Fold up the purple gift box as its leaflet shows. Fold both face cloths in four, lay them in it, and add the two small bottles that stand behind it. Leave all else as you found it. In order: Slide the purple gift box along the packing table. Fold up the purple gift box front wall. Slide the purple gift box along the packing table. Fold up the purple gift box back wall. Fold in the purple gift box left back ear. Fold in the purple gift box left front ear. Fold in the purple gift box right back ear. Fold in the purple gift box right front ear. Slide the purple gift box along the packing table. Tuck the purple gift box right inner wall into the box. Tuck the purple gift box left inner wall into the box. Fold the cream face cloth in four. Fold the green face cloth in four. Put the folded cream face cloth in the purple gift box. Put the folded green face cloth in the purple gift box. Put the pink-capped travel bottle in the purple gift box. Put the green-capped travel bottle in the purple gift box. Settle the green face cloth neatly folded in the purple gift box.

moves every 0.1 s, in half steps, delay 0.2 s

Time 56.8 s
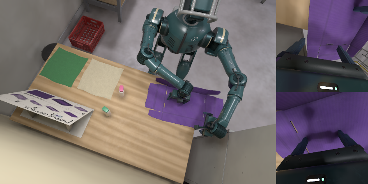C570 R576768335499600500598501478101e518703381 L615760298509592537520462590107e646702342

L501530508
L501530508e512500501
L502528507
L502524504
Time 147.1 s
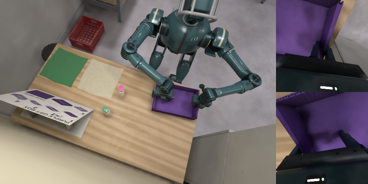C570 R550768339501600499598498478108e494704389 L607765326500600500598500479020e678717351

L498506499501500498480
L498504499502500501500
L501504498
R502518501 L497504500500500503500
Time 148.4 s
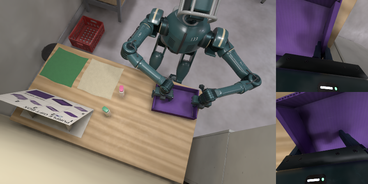C570 R550768339501600499598499478108e494704389 L608766326500600500598500479009e679718351

hold
L500502500501500506507
L500502500500500503500
L500504500
L500508500500500500500
L500510500
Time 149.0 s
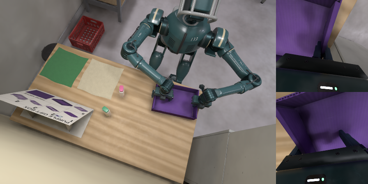C570 R550768339501600499598498478108e494704389 L608766326500600500598500479009e679718351

L500512500500500500500
L500516500
L500518500501500498500
L500520500501500498500
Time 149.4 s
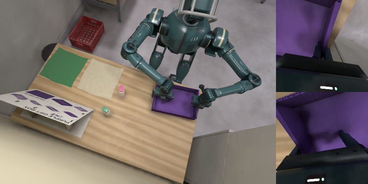C570 R550768339501600499598499478108e494704389 L608766326500600500598500479009e679718351

L500520500
hold
L500518500
hold
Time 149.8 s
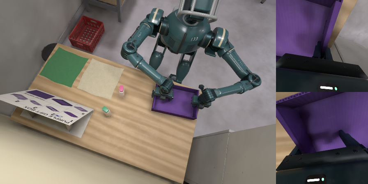C570 R550768339501600499598499478108e494704389 L608767326500600500598500479009e679718351

hold
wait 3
L500516500501500498521
hold
hold
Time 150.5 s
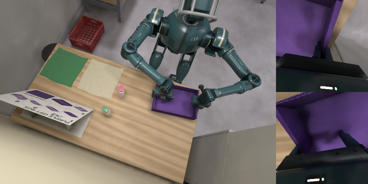C570 R550768339501600499598499478108e494704389 L608767326500600500598499479009e679718351

hold
hold
L493512500
hold
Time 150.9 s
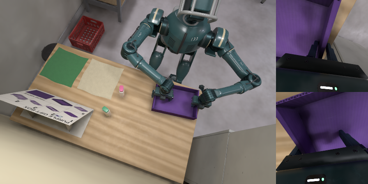C570 R550768339501600499598499478108e494704389 L609768326501600500598499479029e679718351

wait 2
R502496501 L496494499
R502472501 L496472499
R500436500 L497438500
R499410502500500500500 L500416500
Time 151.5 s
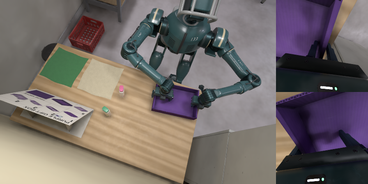C570 R550768339501600500598499478108e494704389 L608767326501600500598499479030e678718351

R496406499498506499500 L497412498500496500500
R491414496501512498492 L491420496500490500500
R484440491501522498500 L482442491500480500503
R480466487500530500492 L474464485500472500500e473474490
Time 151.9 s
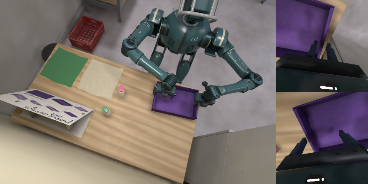C570 R550752339501600499597499476108e495696391 L608752325501600500598499480030e677712350

R477484488502534501500 L468480483502470501500e472470491
R477486488502536501494 L466484482500468500500e469470492
R477484488500536500500 L468484483500468500500e464474491
R475484486500536500495 L468484483499468502504
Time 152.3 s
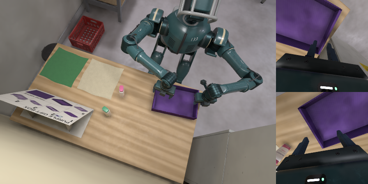C570 R546742337501600500591499458095e495692392 L603742323501600500600499498033e671706348

R475486486500536500500 L467484480499468502500
R477486488502534501494 L467486480500468500500
R476484489502534501500 L468486483500468500500
R477484488500536500495 L468484483499468502504
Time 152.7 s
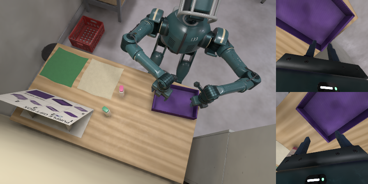C570 R540738334501600500574499432080e495690393 L595738318500600500597500525037e661701345

R475484486499536502500e502488504 L468484483499468502500
R475484486500534500494e505486504 L468484483502468501500
R477484488500534500500 L468484483502468501500
R477484488502536501495 L468484483500468500503
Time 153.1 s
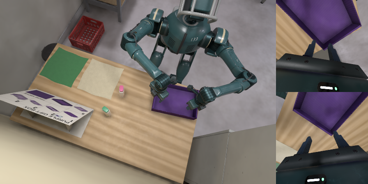C570 R535735332500600500556500417073e495688394 L589735315500600500590500544041e655699344

R477484488502536501500 L468486483500468500500
R477486488500534500495 L469488484499468502500
R478488489500534500500 L470490487499468502500
R480492490500534500496 L472492491500468500500
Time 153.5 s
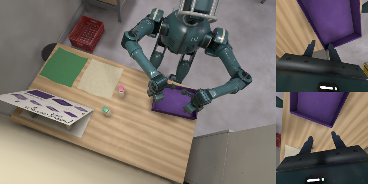C570 R530731328500600501530501405058e496686394 L581732311500600501574500567044e645697344

R482496491500536500500 L475498494500468500500
R480500493499536502496 L475500496500468500500
R480500493499536502500 L475500496500468500500
R482500491500534500497 L475500496500470500500
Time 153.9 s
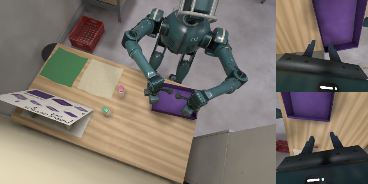C570 R526730327500600501508501400053e497686394 L576730309500600501559500581044e640696344

R485500494500532500500 L477502498500472500500
R486502495502526501500 L480502497500476500500
R488500496500520500500 L485500496500480500500
R492500497500514500500 L488500499500486500500
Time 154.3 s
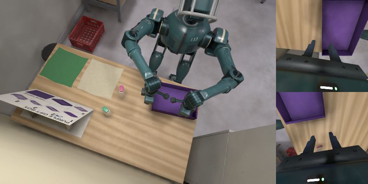C570 R522730325500600500482500402046e496686394 L571730308500600500539500592044e634695344

R497500498500508500500
hold
hold
hold
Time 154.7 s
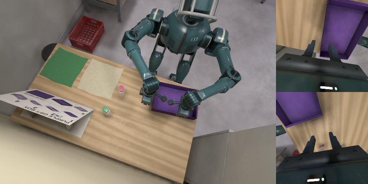C570 R521730324500600501471501404046e497686394 L568730308500600501529500596044e631695345

hold
B500498500
B500496500
B500493500
B500489500
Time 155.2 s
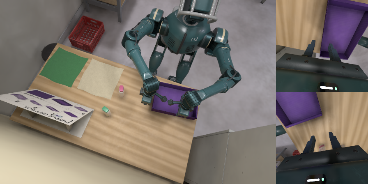C570 R520730324500600501471501404046e497686394 L568730308499600500530500596044e631695345

B500486500
B500483500
B501481500
B501478500
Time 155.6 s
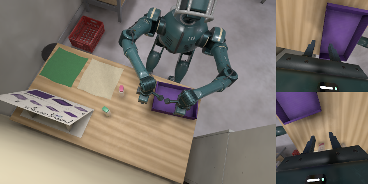C570 R516730326500600501471501404046e493686396 L563730310500600500530500596044e627695346

B501475500
R499500502 B500473500
B500471500
B500469500
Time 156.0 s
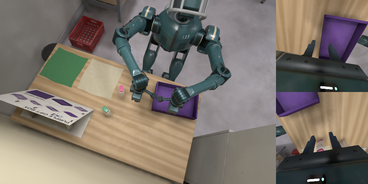C570 R506730329500600501471501404046e484686398 L554730313499600500530500596044e618695349

B501467500
B501465500
B501463500
B501462500
